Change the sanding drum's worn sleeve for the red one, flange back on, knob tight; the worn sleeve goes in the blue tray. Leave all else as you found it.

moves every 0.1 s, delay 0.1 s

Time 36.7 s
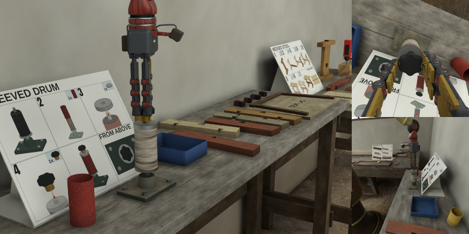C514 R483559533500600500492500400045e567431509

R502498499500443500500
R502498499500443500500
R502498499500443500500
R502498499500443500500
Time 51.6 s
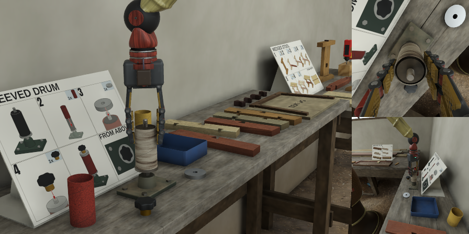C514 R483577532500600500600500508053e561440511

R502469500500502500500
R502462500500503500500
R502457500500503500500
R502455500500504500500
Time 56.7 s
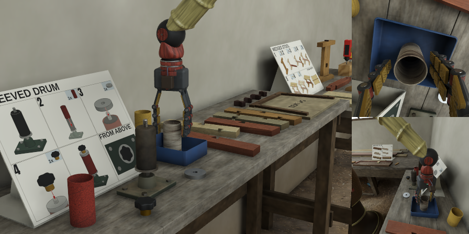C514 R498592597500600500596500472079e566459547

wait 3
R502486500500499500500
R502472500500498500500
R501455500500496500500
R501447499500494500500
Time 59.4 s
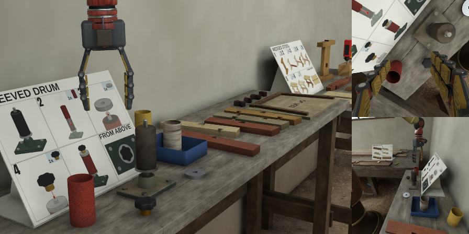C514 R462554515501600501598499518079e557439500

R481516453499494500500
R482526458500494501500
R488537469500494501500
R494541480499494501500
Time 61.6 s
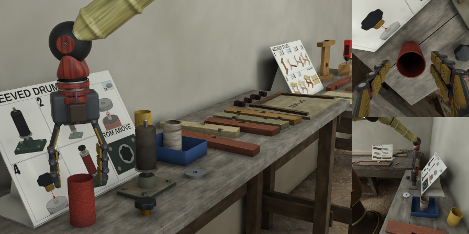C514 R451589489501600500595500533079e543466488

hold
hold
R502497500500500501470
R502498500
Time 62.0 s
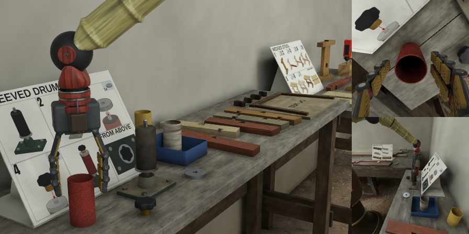C514 R451592489500600500595500533079e542468488

hold
hold
hold
hold
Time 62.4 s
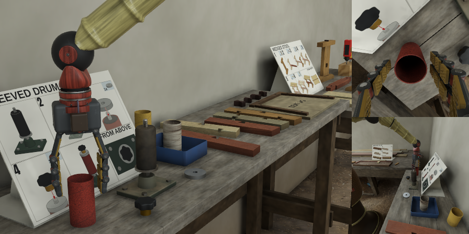C514 R451592489500600500595501533073e542468488

hold
hold
hold
hold
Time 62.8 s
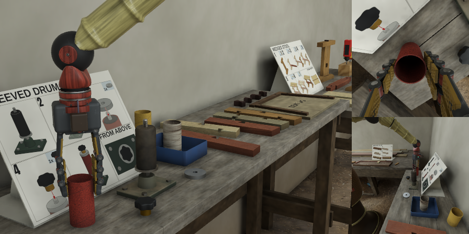C514 R451592489500600500595501533053e542468488

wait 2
R502486500
R502473501500502500500
R503456503500503500500
R507449507500504499500
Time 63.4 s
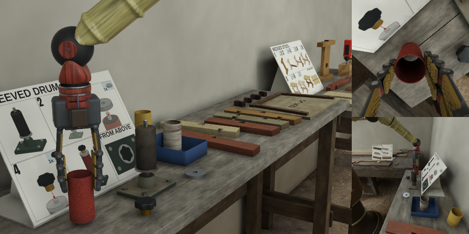C514 R451588489499600500595501532052e543464488

R510445513500505500500
R515447519500505499500
R521452526500505499500
R525457532500505499500
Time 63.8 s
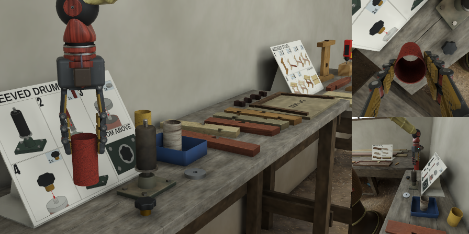C514 R455568494499600500597501526052e550450491

R528463537500505499500
R529466539500504499500
R531468539501504499500
R531469539501505499500
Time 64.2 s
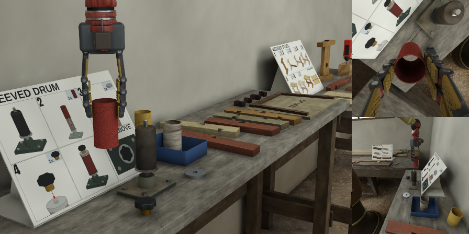C514 R465553508499600499598501519052e559436497

R530468539501505499500
R529471538500505499500
R527480536500504500500
R525494532500504499500
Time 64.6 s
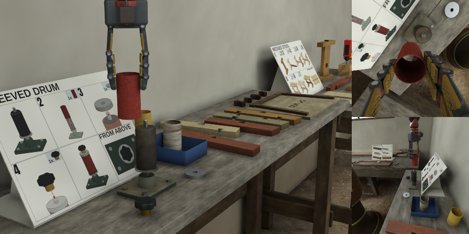C514 R476541523500600500599500513052e569425504

R517508521500503499500
R509516510
R503514502501501500500
hold
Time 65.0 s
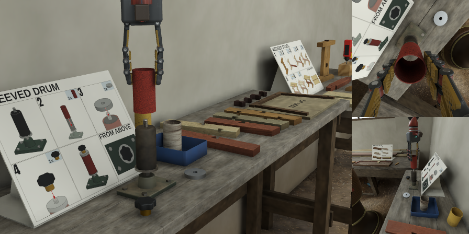C514 R483543533500600499600500509052e572424508

hold
hold
hold
R501507500
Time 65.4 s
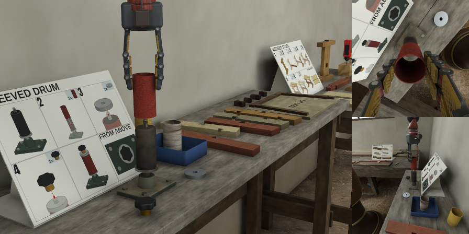C514 R483545532500600500600500508052e572424508

R501515499
R502519499
R502514499
R503512500
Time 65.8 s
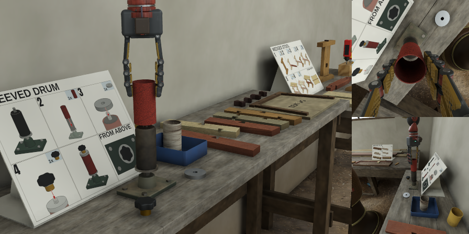C514 R483550532500600500600500508052e570426508

R503513500
R502520500
R502528500
R502533500
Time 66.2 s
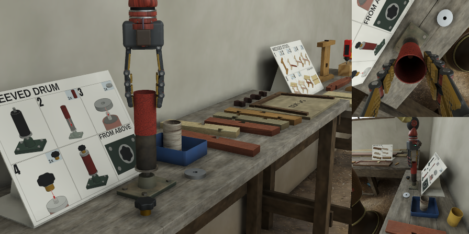C514 R483556532499600500600500508052e568429509

R502534500
R502531500
R502528500
R502521500
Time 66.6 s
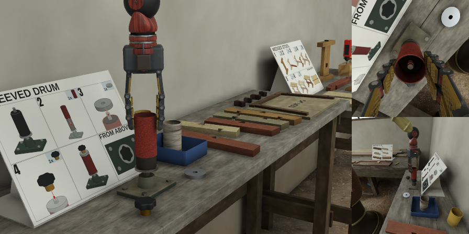C514 R483570532500600500600500508052e564436510

R502514500
R502505500
hold
hold
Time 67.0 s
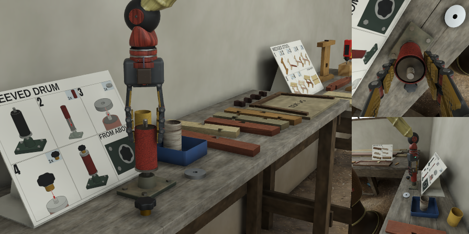C514 R483577532500600500600500508052e561440511

R502501500500500500522
hold
hold
hold
hold
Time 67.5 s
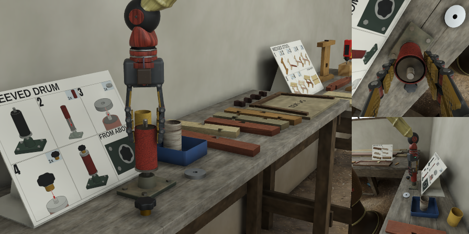C514 R483577532500600500600500508055e561440511

hold
hold
hold
R502492500499501500500
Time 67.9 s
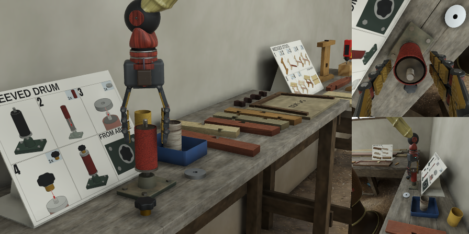C514 R483578532500600500600500508074e561440511

R501481500
R501467501500502500500
R501456500500503500500
R506454503500504500500
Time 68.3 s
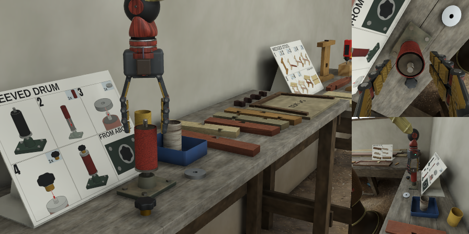C514 R483569533500600500600500506074e563437510

R513461509500503500500
R524477518500503500500
R533492526500503499500
R540504532500504499500
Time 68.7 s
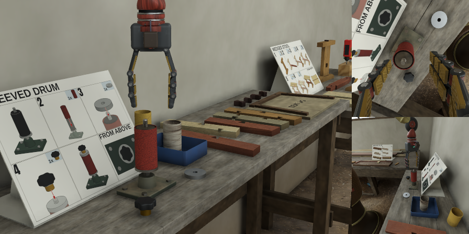C514 R489557537499600500600501501074e571427511

R542510533500504500500
R542517531500504500500
R538526528500504500500
R531536523500504499500
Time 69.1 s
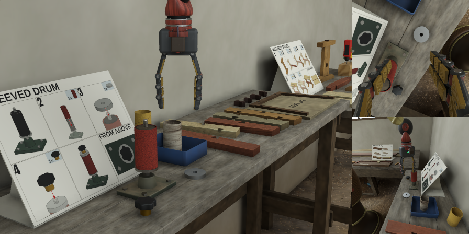C514 R505562550499600500600501496074e578424517

R523545517501504499500
R514550510501504500500
R507551504501504500500
R504545501
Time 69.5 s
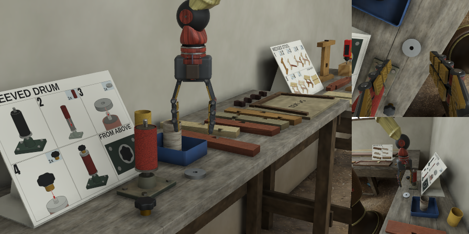C514 R512581556500600499600500490074e576432524

R502535500501502501500
R502521500500502501500
hold
hold
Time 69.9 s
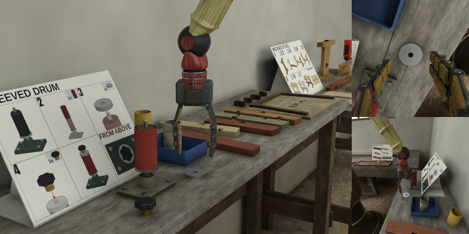C514 R513594557500600499599500487074e570442527

R501498500
hold
hold
hold
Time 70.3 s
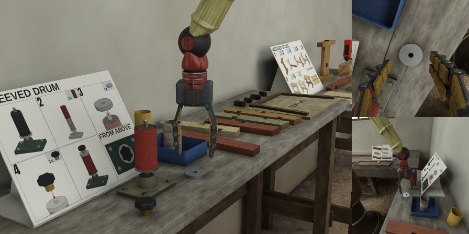C514 R513595557500600500599500487074e570442527

R502508500
R502517500
R503525500
R501523501
R502519500
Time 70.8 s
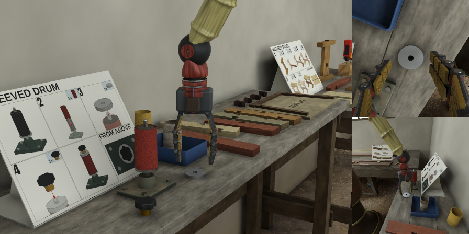C514 R513601557500600499599500487074e568446529

R501512500
R502505499
hold
hold
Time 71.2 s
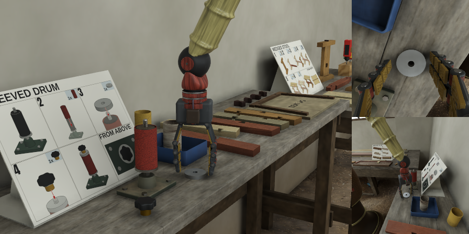C514 R513607557500600499599500487074e566451530

R501498500501500500470
hold
R501499500500500500500
hold
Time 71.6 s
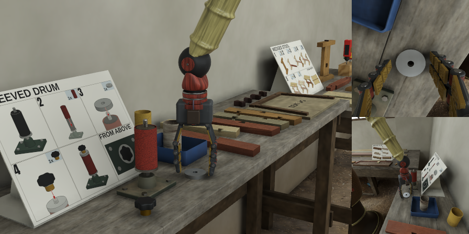C514 R513607557500600500599500487074e566451529

hold
hold
hold
hold
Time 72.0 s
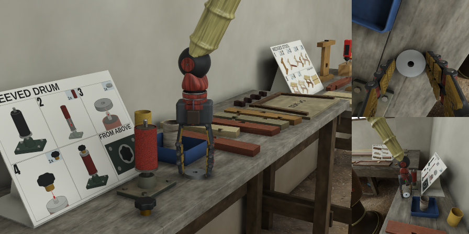C514 R513607557500600500599500487057e566451530

hold
hold
hold
hold
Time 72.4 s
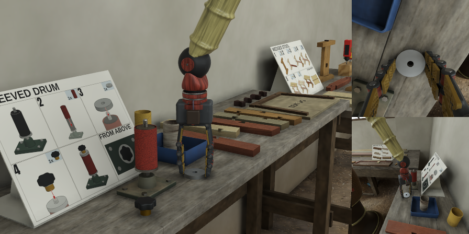C514 R513607557500600500599500487056e566451530

R501486500500499501500
R501472500500498501500
R501455501500497500500
R502447500500497499500
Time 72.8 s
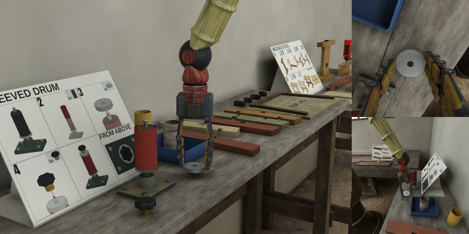C514 R513601557499600500599501489056e568447529

R500441500500496499500
R498440498500496500500
R494441495499496500500
R489444491499496499500
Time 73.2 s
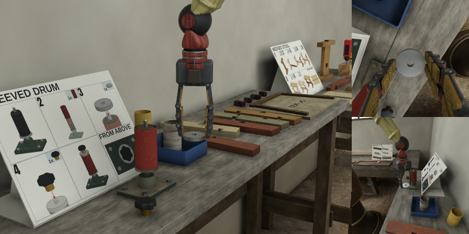C514 R513578556499600501600501494056e575433524

R480448485499496499500
R473454479500495499500
R466463473500495500500
R462471468500496500500
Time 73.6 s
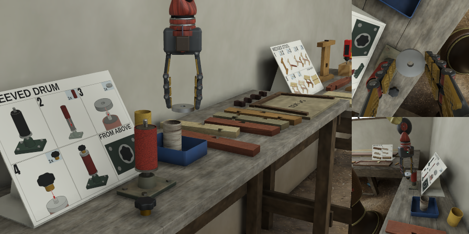C514 R504559549500600501600500500056e579424518

R460480467499496500500
R460487468499496500500
R468500474499496501500
R477510481
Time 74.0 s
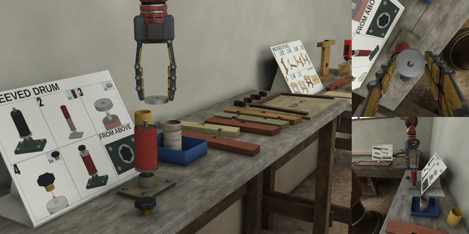C514 R488552536501600500600499506056e573425511

R489514490
R497513496500499501500
R502511500
R503511500
